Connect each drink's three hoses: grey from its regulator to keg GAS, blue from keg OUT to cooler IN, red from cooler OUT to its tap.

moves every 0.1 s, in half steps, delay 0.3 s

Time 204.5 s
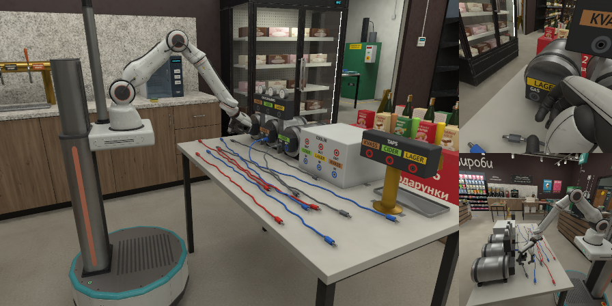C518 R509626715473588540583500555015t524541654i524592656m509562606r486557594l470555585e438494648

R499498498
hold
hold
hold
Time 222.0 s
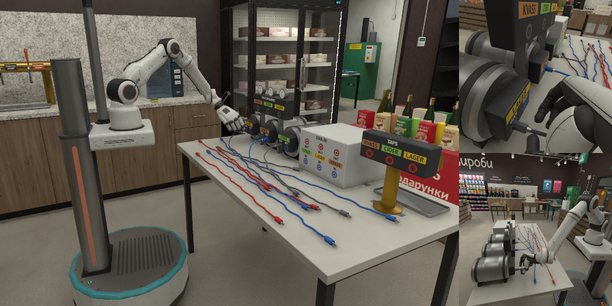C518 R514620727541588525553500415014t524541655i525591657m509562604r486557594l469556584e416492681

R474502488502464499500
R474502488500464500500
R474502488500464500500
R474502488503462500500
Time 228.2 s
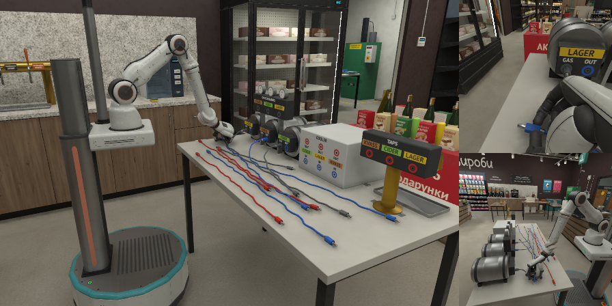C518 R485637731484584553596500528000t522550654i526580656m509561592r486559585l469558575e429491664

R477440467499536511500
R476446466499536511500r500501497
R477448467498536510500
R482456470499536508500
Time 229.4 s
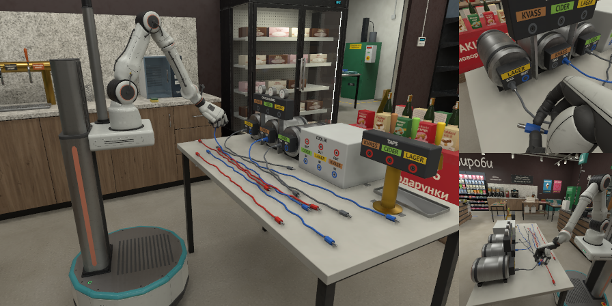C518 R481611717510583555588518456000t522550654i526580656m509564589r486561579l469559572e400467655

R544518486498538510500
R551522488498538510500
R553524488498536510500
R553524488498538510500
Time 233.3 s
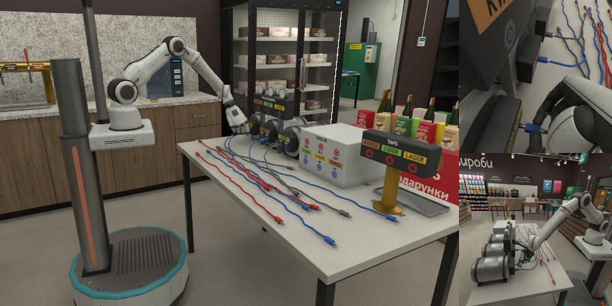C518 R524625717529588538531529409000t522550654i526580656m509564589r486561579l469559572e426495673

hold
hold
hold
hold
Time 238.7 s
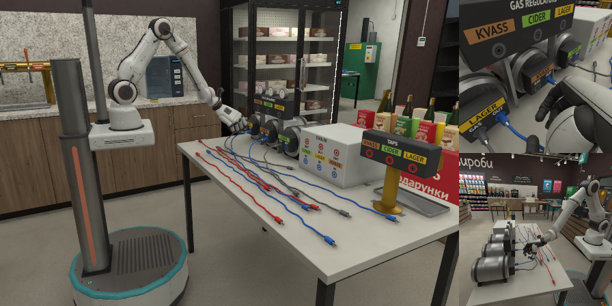C518 R510614703523582552583511445015t524541655i524593656m508561605r486558593l469556584e414474655

R473496475500470487500
R471496475500466487500
R470496471500464487500
R470498471500464487500
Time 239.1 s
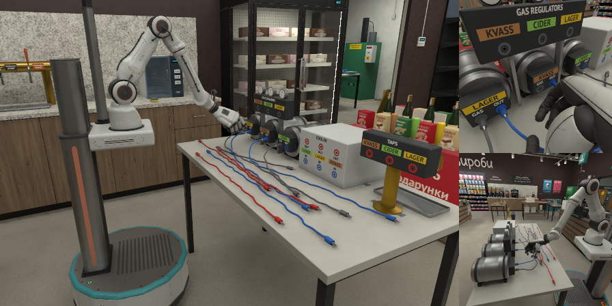C518 R504613699520581555593503462014t524541655i524593656m508561605r486558593l470556585e414473650

R471500469498462489500
R472502471498462491500
R475502471496462493500
R477504470496462495500
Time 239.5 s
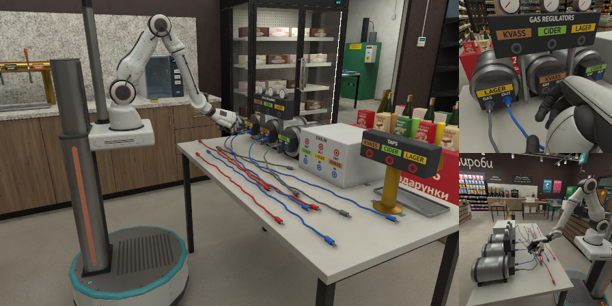C518 R498613694514580558599494485014t524541655i524593656m508561605r486558593l470556585e416472644

R482508470494462500500
R488514471491462502500
R494518471490464506500
R496524471488466510500
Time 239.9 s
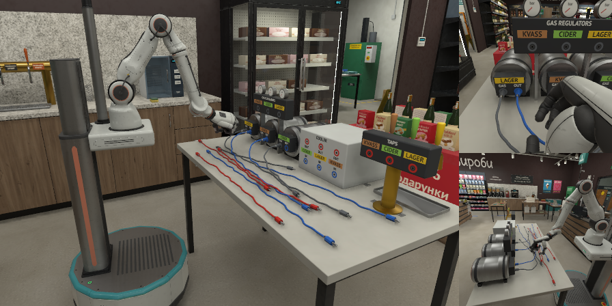C518 R491614687500582557598489517014t524541655i524593656m508561605r486558593l470556585e420474634

R501534473487466509500
R500546476487466506500
R498552486491470502500
R499552496496478498500
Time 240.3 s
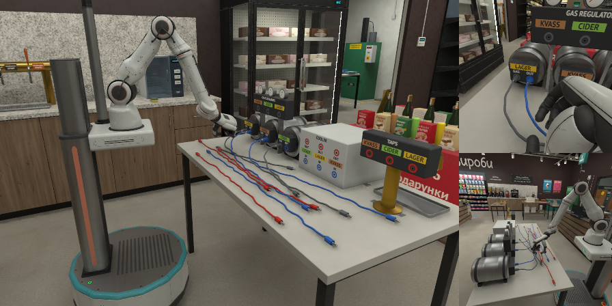C518 R489619681481585548590496542014t524541655i524593656m508561605r486558593l470556585e426478630

R500536500499488498500
hold
R499498498
hold
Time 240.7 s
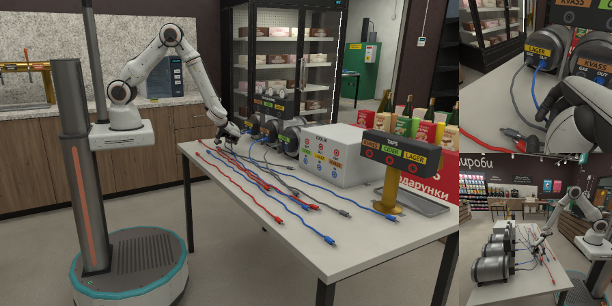C518 R488631678470587539580501560014t524541655i524593656m508561605r486558593l470556585e435486629

hold
hold
hold
R498498501
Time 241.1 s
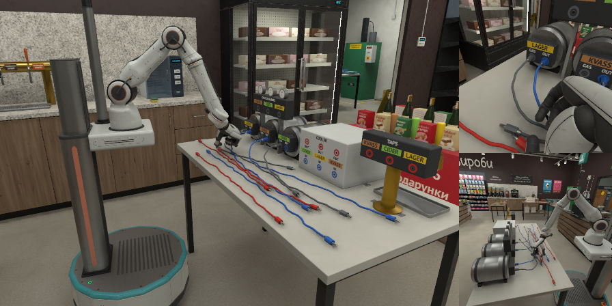C518 R488631678471587539580500560014t524541655i524593656m508561605r486558593l470556585e435486629

hold
R500498500
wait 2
R492502499500508500500t500504500i500496500
R484506500500516500500t500509500i501491500
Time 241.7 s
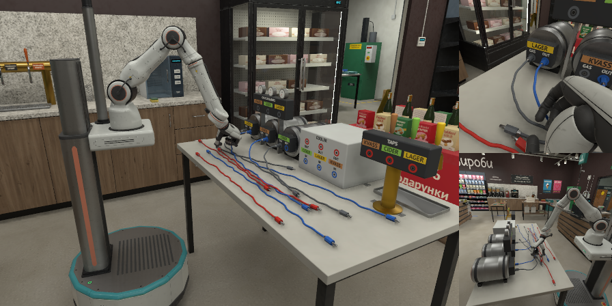C518 R488631678471587539580500560014t524541655i524593656m508561605r486558593l470556585e435486629

R477510498502522499500t500502499i500498499
R475512498502526499500t501510496i502489495m500500497r500500497l500500497
R475518498500526500500t501500500i500496500m500501500r500499500l500499500
R477522498497520500500t500501501l500500501
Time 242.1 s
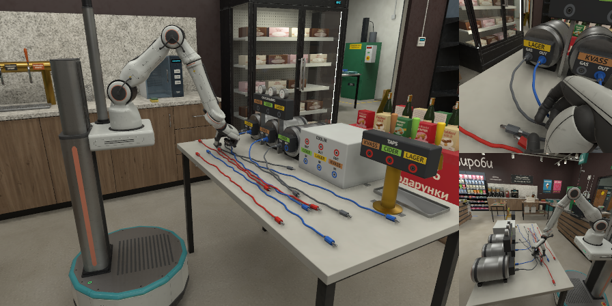C518 R486633678475587542586500551006t524547655i525587657m508561605r486558593l470556585e434485630

R486524499t500499502i500498502r500500502
R496520495500504500500t499502501m500500501
R507510484t500504500m500500501
R514502470t501510496i502490496m500500499r500500498l501500498
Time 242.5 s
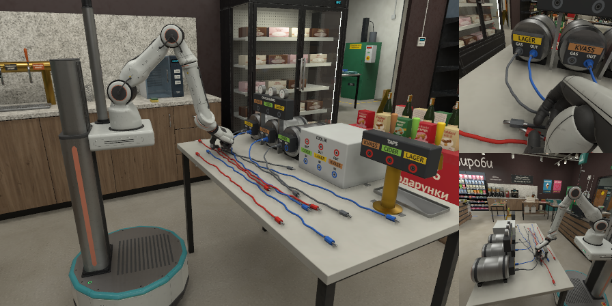C518 R482637678481588544592500538002t525549654i525584657m509562605r486557593l470555585e434485631

R517498462t502519490i503482490m500500495r500500496l501500496
R517498459t503522488i504478487r500500496
R517498462t502521489i504480488m500500495r500500496l501501496
R512496471500498500500t502520489i504481489m500500497r500500497
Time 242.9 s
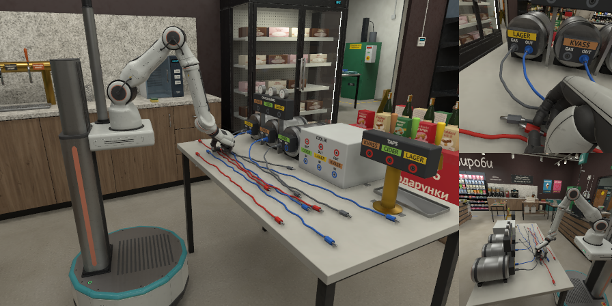C518 R485639673482587545593500538000t525550655i525582657m509562603r486557592l470556583e436487628

R508480491500494500500t501513492i501488492m500500499r500500499l501500499
R503464513500488500500t501500498i497500497m500500504r500500503l500500502
R501466538499478498500t501492499i496510499m500500507l500500504
R502476551500470500500t501491500i497512501m500500503r500500503l500500502
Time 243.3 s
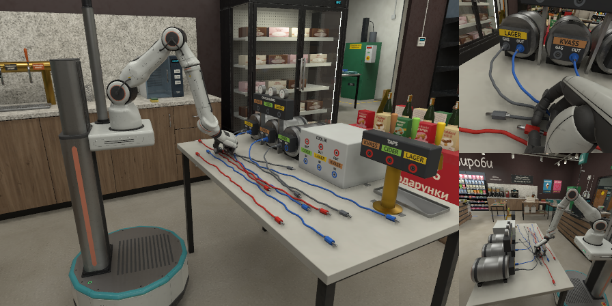C518 R488637667481587545592500539000t523551655i529581657m509562598r486557588l470556580e435487624

R504484547500472500500t500491501i498511502m500500503r500500503l500500502
R502488533500480500500t500496500i499504500l500499502
R499492517500488500500t500499500
Ri500499500
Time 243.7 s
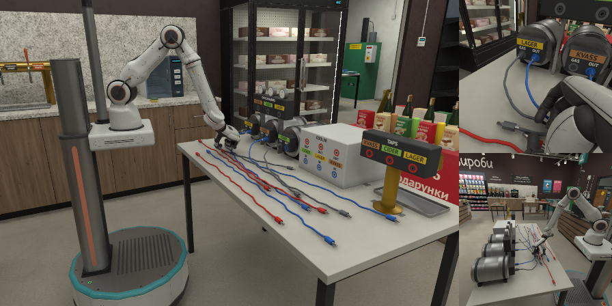C518 R488632676473588540583500556014t524542655i524592657m509562604r486557592l470556583e434486628

hold
hold
R488508513503502500500
R477520528
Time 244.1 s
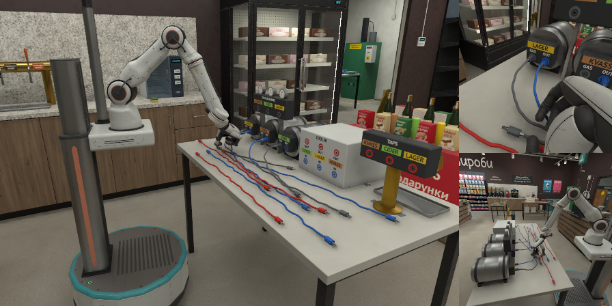C518 R488631678471588538580501560015t524540655i524593657m509561605r486557593l470555585e435486629

R471534533
R472540532501500502500
R482536518
R494526505
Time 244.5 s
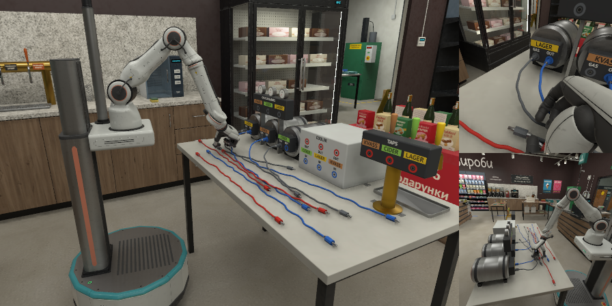C518 R485636683471587539580500560015t524541655i524593657m509561605r486557593l470555585e436488632

R496514498
Rt499505500i500495500
hold
Rt499499501i500495500
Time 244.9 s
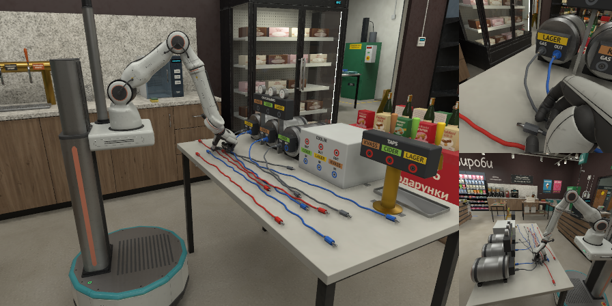C518 R483640686471587539580500560015t525540654i525593657m509561605r486557594l470555584e439491634

Rt499498500i501494499
hold
Ri501494500
Ri500495500
Ri500495500
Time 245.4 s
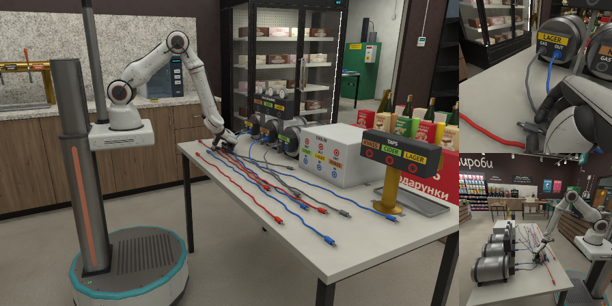C518 R483640686471588539580500560011t526542654i525587657m509561605r486557593l470555584e439491634

Rt499501501i500499499
Rt499509498i501492496m500500498r500500498l500500499
Rt499503501i500499500m500500501r499500500l500500501
Rt499504500i500497499m500500501l500501500
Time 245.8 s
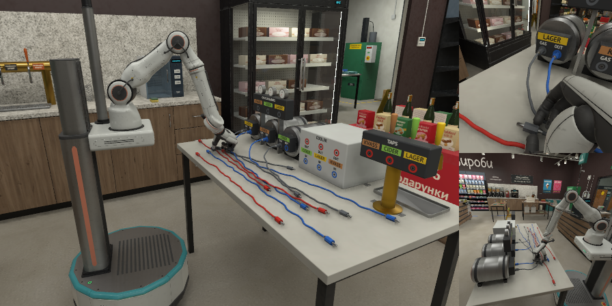C518 R483640686471588539580499560010t526542654i525584657m509561605r486557593l470555584e439491634

Rt500513496i502488494m500501498r500501498l500501498
Rt502524489i505477486m500499495r500500496l501500496
Rt503529486i506474483m500500495r500500496l501500496
Ri506474483m500500495r500500496l501501496
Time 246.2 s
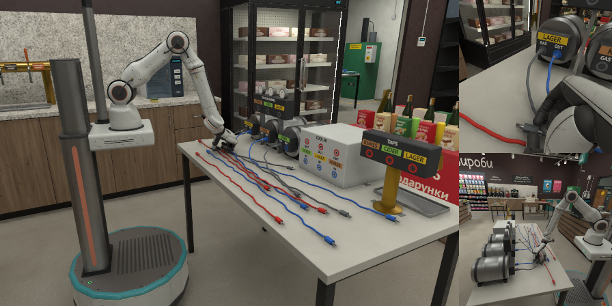C518 R483641686471588539580500560004t526546653i526582656m509561605r486557593l470556584e439491634

R494508500m500500495r500500496l501501496
Rt503528485i506473483m500500496r500501496l500501497
Rm500500496r500501496l500500497
Rt503529485m500500496r500501496l500501497
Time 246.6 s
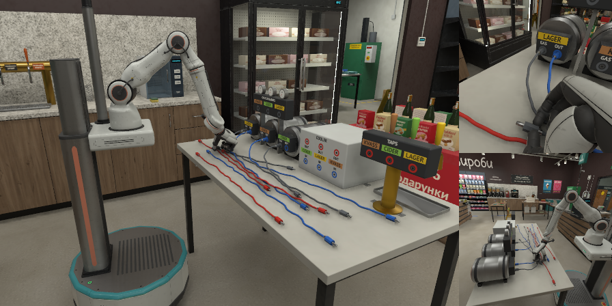C518 R483641686471588539580500560000t526549653i526579655m509561599r486557589l470556580e439491634

hold
Ri506472482m500501497r500501496l500501497
hold
Rm500502498r500501497l500501498
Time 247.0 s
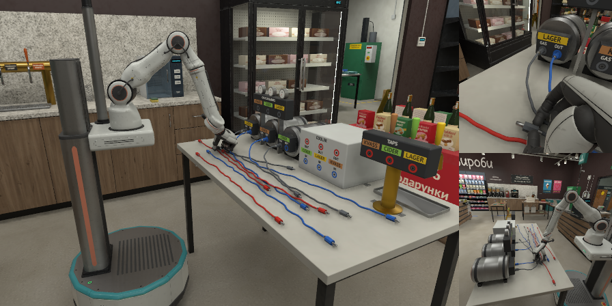C518 R483640686471587539580500560000t526549654i526579656m509561593r486558584l470558575e439491634

Rt503530484i506472481m500502498r499502498
R492506497
R485492492
R473480484
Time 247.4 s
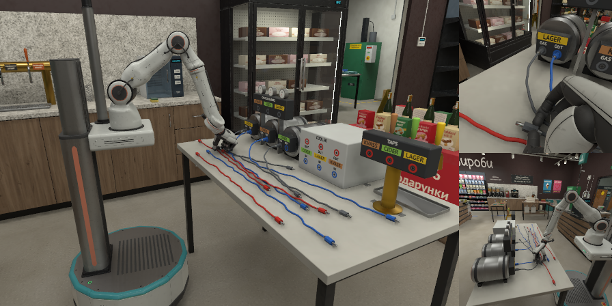C518 R483640686471587539580500560001t526549654i526579656m509564590r486560581l469559573e439491634

R457480468
R444488456500500500500t503529484i506472481r500501499l500500499
R440496454499500498500
R441502456t503530483i506471480
